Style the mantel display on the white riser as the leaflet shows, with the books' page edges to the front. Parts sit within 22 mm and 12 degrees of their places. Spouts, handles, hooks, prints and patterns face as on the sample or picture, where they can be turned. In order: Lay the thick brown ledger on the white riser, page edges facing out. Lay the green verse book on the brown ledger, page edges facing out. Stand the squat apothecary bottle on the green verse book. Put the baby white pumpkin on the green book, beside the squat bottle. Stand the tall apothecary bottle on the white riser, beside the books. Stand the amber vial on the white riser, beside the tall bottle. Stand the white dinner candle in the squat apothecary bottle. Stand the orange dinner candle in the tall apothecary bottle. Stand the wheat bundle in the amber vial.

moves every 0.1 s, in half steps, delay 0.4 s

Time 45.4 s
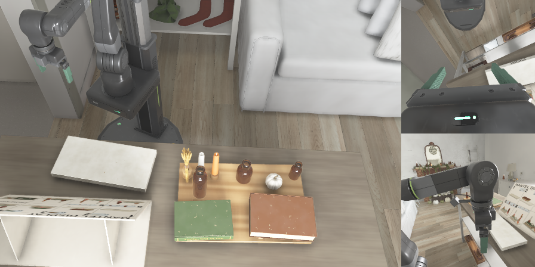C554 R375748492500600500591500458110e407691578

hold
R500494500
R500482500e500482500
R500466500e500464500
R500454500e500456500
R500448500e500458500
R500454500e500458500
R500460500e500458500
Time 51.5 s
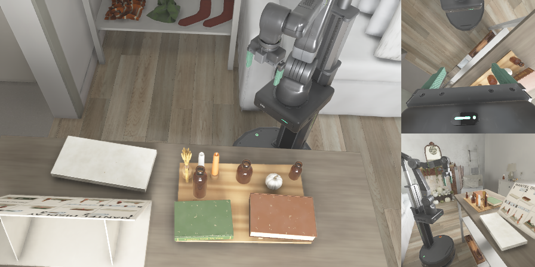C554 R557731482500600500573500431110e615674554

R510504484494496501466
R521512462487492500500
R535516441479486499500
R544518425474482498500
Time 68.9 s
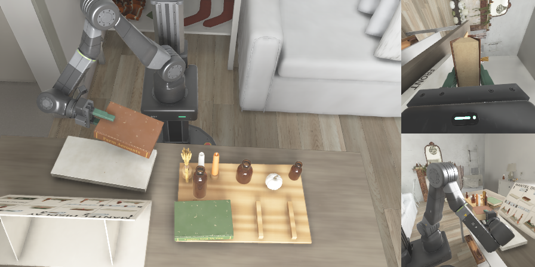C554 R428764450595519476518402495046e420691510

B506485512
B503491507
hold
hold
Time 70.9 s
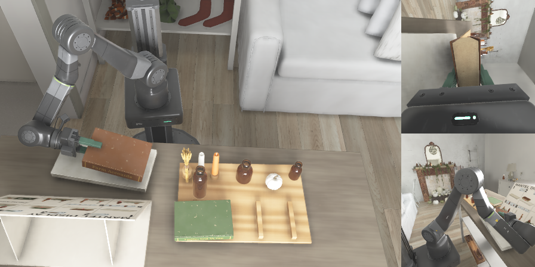C554 R421770427597519487519402497046e404697489

hold
hold
hold
R501510502
R499524503
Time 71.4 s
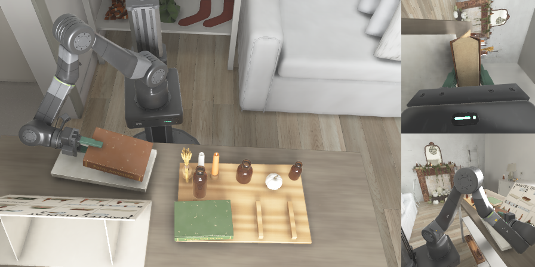C554 R422770428597519487519402497046e404697489

R499528503
R500520504
R502510504
hold
hold
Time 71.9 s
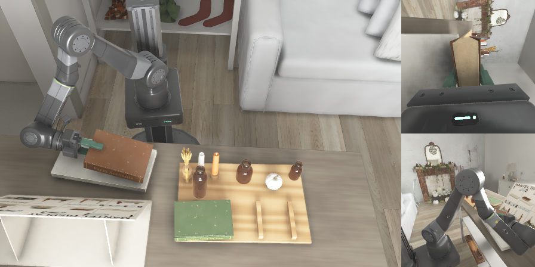C554 R421773428597519487519402497046e403698488

hold
R501498502499500498500
hold
hold
hold
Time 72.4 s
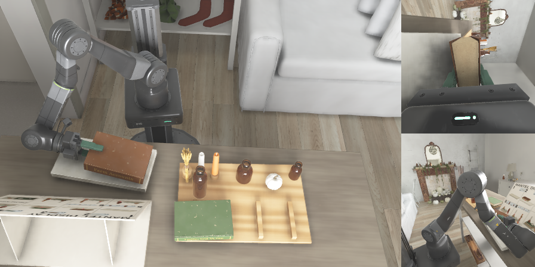C554 R421776428597517486517402498045e401700486

R504498503500500500535
hold
hold
hold
hold
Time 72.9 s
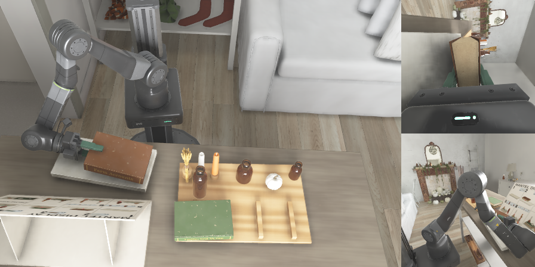C554 R421776428598517486517401498045e401700486

R501496502
hold
hold
hold
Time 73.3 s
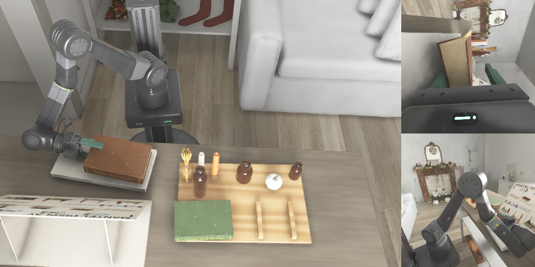C554 R421777428598517486517401498080e401700486

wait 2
R505500502502500508500
R508502503504500516500
R513502502504500525500
R513504502503500532500
R512506501505500536500
R509506500504500538500
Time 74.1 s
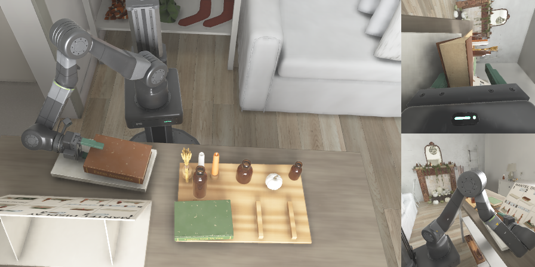C554 R421777428597521486520402497080e401700487

R507506501504500538500
R504508503505500536500
R491506505504500529500
R477502508503500519500
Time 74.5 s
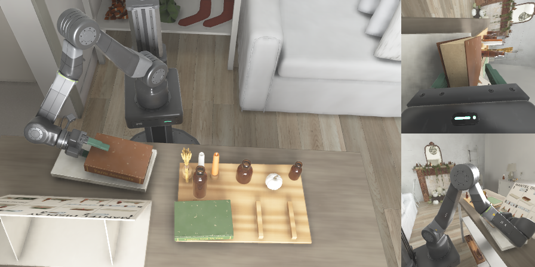C554 R423778428589543487543410493080e408693491

R464500510501500511500
R458498511
R454480511
R452454512
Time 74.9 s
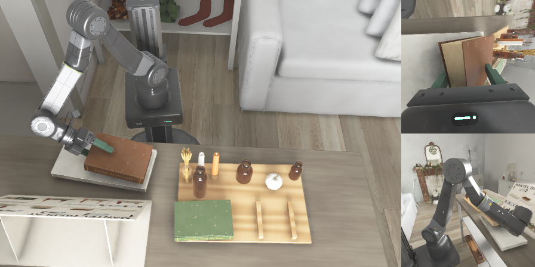C554 R423780428576564489563423491080e416688496

R463444508489496501500
R483448502475490500500
R503456496468486499500
R514466493466484500500
